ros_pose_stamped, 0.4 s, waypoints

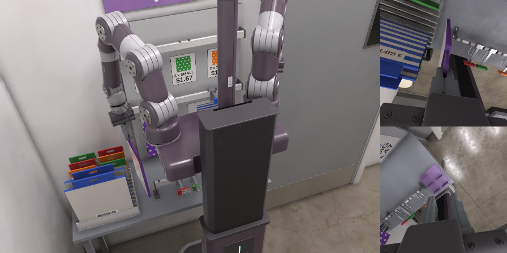R 279 -355 462, 0 -1 -100, -49 -87 1, 26. L 273 301 367, -18 -6 -98, 14 -99 4, 5. Base. Camera -790 313 1184, 77 -20 -61, -30 -95 -6
right_pose: {position: {x: 0.2789, y: -0.3551, z: 0.4621}, orientation: {x: 0.967, y: -0.254, z: 0.000, w: 0.003}}
right_gripper: {position: 0.0256}
left_pose: {position: {x: 0.2733, y: 0.3011, z: 0.3670}, orientation: {x: 0.993, y: 0.070, z: -0.095, w: 0.026}}
left_gripper: {position: 0.0045}
base: {forward: 0.0000, left: 0.0000, turn_left: 0.000}

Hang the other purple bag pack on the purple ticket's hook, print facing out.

right_pose: {position: {x: 0.2789, y: -0.3553, z: 0.4620}, orientation: {x: 0.967, y: -0.254, z: 0.000, w: 0.002}}
left_pose: {position: {x: 0.2733, y: 0.2336, z: 0.3704}, orientation: {x: 0.976, y: -0.195, z: -0.098, w: -0.008}}
left_gripper: {position: 0.0001}
base: {forward: -0.0002, left: -0.0001, turn_left: 0.000}
